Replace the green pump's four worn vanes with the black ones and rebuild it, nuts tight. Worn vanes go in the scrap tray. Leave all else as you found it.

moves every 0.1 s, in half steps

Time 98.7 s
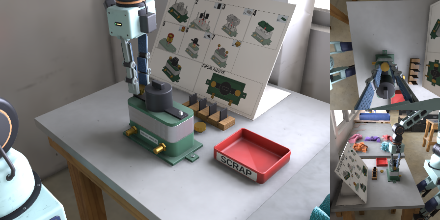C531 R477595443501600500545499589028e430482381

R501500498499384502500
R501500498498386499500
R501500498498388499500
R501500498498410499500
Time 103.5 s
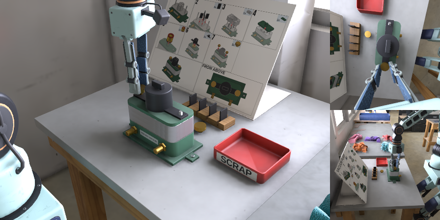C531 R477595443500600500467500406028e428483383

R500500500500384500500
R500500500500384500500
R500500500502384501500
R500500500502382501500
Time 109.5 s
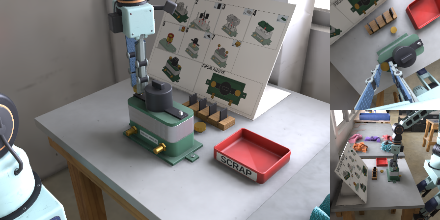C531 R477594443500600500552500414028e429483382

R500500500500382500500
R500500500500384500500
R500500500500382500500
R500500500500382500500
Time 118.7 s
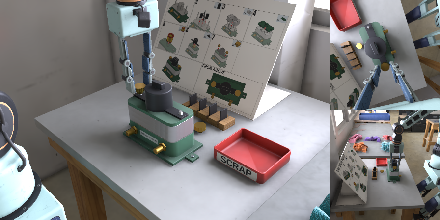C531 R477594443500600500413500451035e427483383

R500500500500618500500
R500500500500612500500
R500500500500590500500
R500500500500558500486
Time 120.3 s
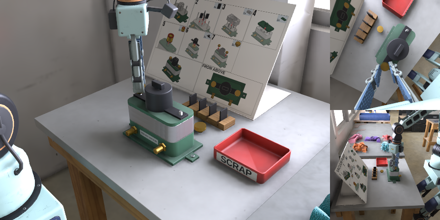C531 R477594443499600500510500401028e429483382

R500502500500382500500
R500502500500382500500
R500502500500382500500
R500502500502384501500
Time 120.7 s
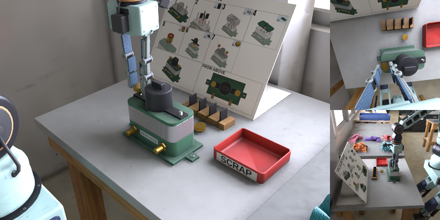C531 R477594443500600499584500446028e429483382

R500502500502384501500
R500502500500384500500
R500502500500382500500
R500502500499382502500
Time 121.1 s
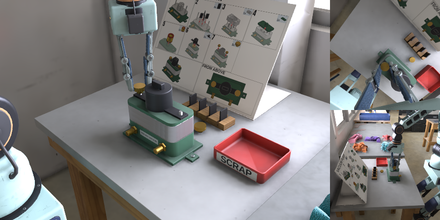C531 R477594443500600500598500520028e430483381

R500502500499382502500
R500502500500384500500
R500502500501384503500
R500500500499388502500
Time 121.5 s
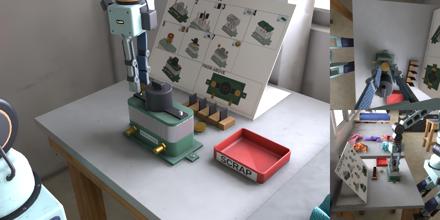C531 R477594443500600500536500593028e430483381

R500500500500410500500
R500498500500438500500
R500498500500466500500
hold
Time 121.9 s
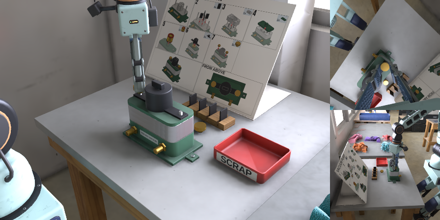C531 R477593443500600500487500599028e431483380

hold
R500488500
R500474500
R496456502500502500500
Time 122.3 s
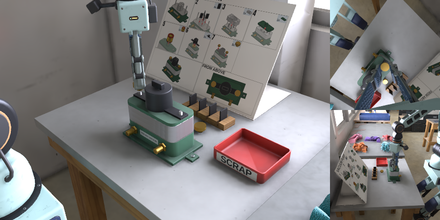C531 R477591443501600500486500599028e430482379

R490450508500504500500
R471472526500514500500
R450508546500524500500
R431548565499534502500e502508544
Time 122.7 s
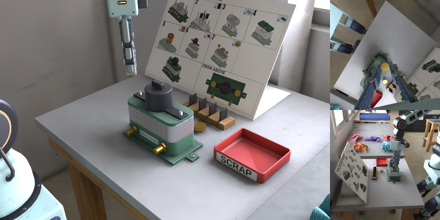C531 R471585448501600500497500600028e428482379

R418572578500540500500
R415586578500540500500
R426586566503536499500
R447588549504528501500
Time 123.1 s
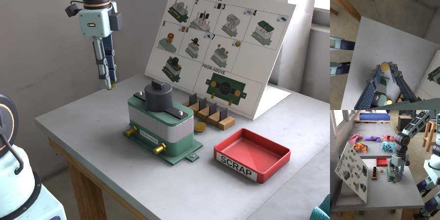C531 R455601463501600498522501597028e429486395

R466584530503518499500
R484570513502508501500
R495554504
R502532501
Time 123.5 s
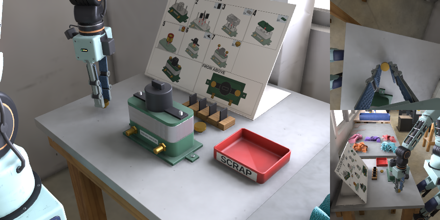C531 R448619469500600499533500594028e431491405

R502514501501500498514
R501504498
R501502498500500500500
R500500500
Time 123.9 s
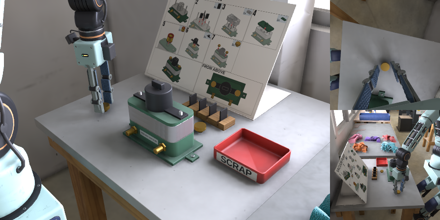C531 R449621469501600500533500594042e431491406

hold
hold
hold
R500492500
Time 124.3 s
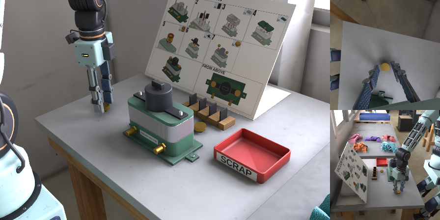C531 R449621469501600500533500594042e431491406

R501478498
R510450492500504500500
R519426482500508500500
R542410461500514500500
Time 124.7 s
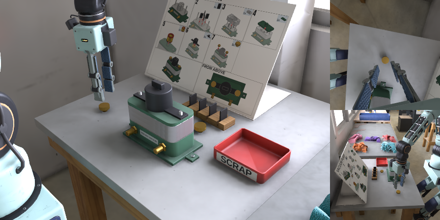C531 R452608466501600500537499593042e430488399

R563404441499520502486
R577404426499526502500
R584406419499530502500
R590410413499532502500
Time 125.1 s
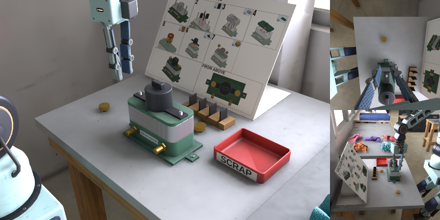C531 R467589452500600501553499585028e428482381

R589420415498530499500
R581448424498528499500
R573474433497524501500
R553502451497518501500
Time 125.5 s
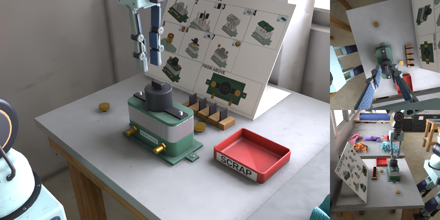C531 R486577433500600501571500571028e427481373

R533518469498512499500
R514522485
R506518494
hold
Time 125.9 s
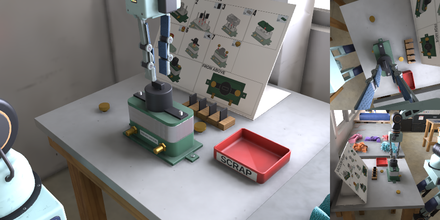C531 R489581430500600500573500568028e428481374

R500502500
hold
hold
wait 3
R498506499
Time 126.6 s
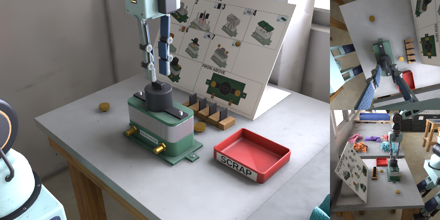C531 R489581430500600500573500568028e428481374

R497514501499500502500
R499524502
R500530500
R501522498
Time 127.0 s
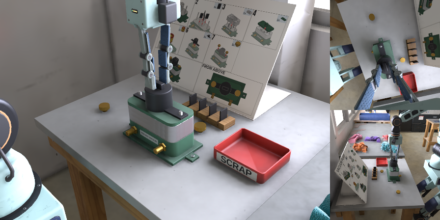C531 R488586430499600499573501568028e429482376

R500512500
hold
hold
R500500500500500500472
hold
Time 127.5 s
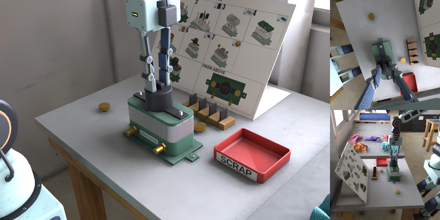C531 R488587430500600500573501568028e430482376

hold
hold
hold
hold
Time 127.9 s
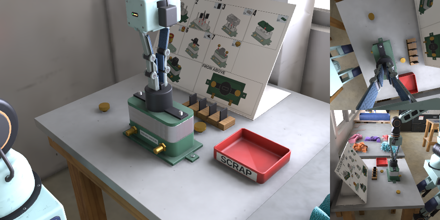C531 R489587430500600500573501568011e430482376

hold
hold
R500490500
R500478500
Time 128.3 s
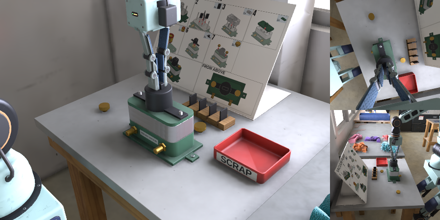C531 R489587430499600500573501568011e429482376

R500454500
R501436498
R502440489
R506458473
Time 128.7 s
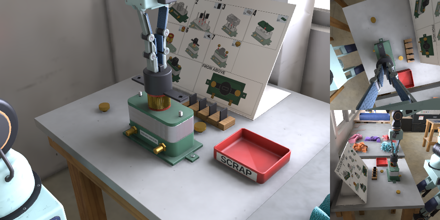C531 R489575429500600500573500568011e427481372

R513480444
R517500416
R520524396
R523544388
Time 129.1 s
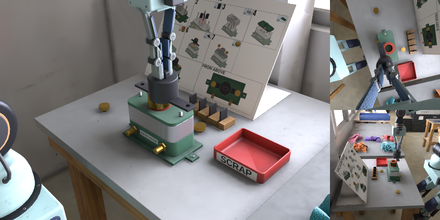C531 R492575412499600500573500568011e423481365

R523564388
R520578396
R515584419
R511586443497500498500
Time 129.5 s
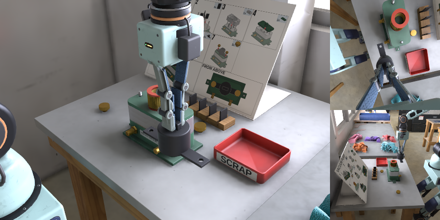C531 R496591390499600500573501568011e424481364

R508582469
R503578488
R501564498
R500548500
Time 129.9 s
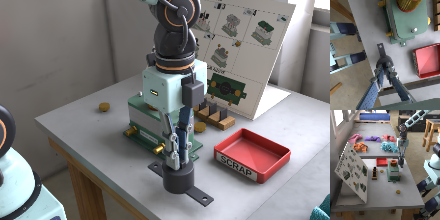C531 R497607386499600499573501568011e432482371

R500528500
R500514500501502498517
hold
R500502500500500500500
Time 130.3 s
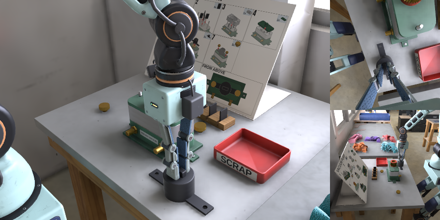C531 R498612386500600499574500568020e435482373

R500500500
hold
hold
R500490500
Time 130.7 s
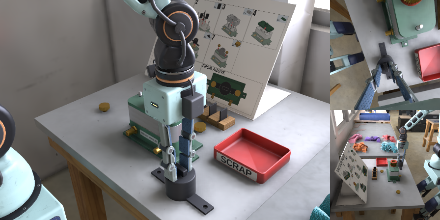C531 R498612386500600499573500568028e435482373

R499476502
R498446511
R496420524
R491404554
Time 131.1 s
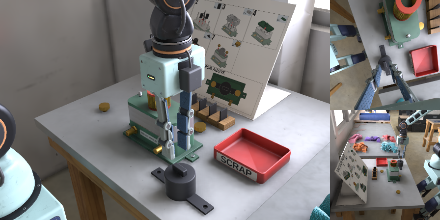C531 R497598390501600499573500568028e428481367

R483404587499500502538
R477420612
R475444622
R475470622502498501500
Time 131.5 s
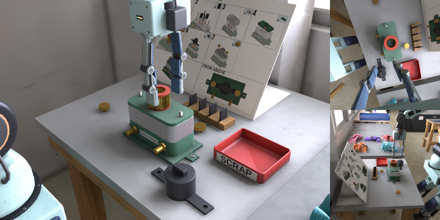C531 R492582414501600499573501568062e424481367

R477492612
R484510583
R489520553
R495520526
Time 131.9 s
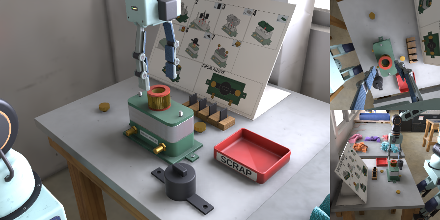C531 R489585430500600499573501568066e429482375

R498516511
R499510502
R500504500
hold
hold
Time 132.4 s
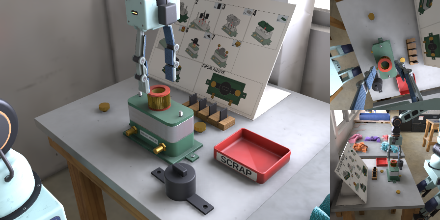C531 R489586430500600500573500568066e429482376

hold
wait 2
R500506500
R498512499
R498524499
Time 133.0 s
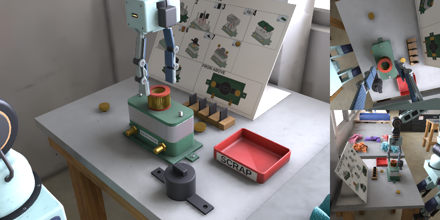C531 R489588430500600499573500568066e430482376

R500532500
R502532501
R500526500
R498518499
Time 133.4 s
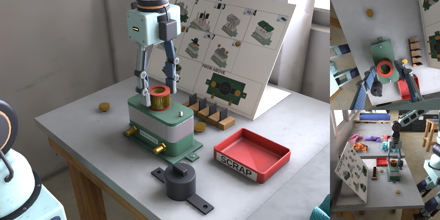C531 R488595430500600499573500568066e431482379

R500508500
hold
hold
R500500500500502500480
hold
